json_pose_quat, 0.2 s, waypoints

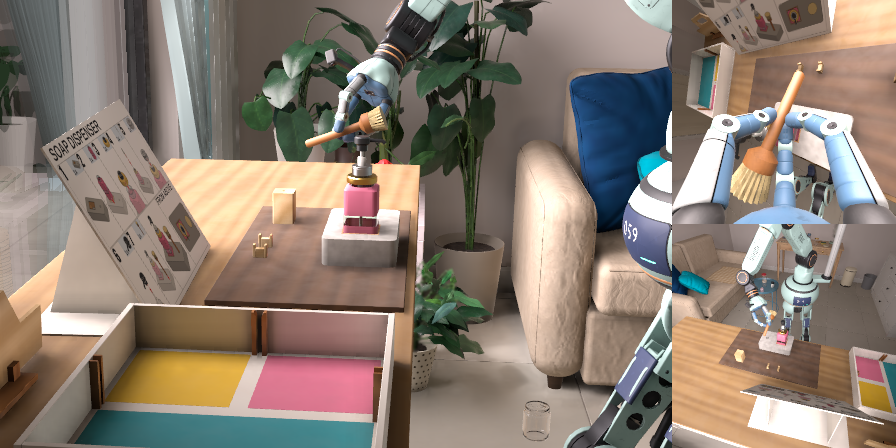R 506 -264 209, 58 43 -69, -46 -53 -71, 8, tips 0 -18 146, 8 6 144, -6 6 145. Base. Camera 874 1455 537, -19 -94 -27, -98 20 1
{"arm": {"position": [0.506, -0.264, 0.209], "rotation": [0.337, -0.851, 0.349, -0.202], "gripper": 0.008, "thumb": [0.000, -0.018, 0.146], "index": [0.008, 0.006, 0.144], "middle": [-0.006, 0.006, 0.145]}, "base": [0.000, 0.000, 0.000]}

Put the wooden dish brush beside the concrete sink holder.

{"arm": {"position": [0.471, -0.268, 0.220], "rotation": [0.394, -0.678, 0.614, -0.093], "gripper": 0.000, "thumb": [-0.001, 0.003, 0.135], "index": [0.006, -0.009, 0.139], "middle": [0.001, -0.010, 0.136]}}
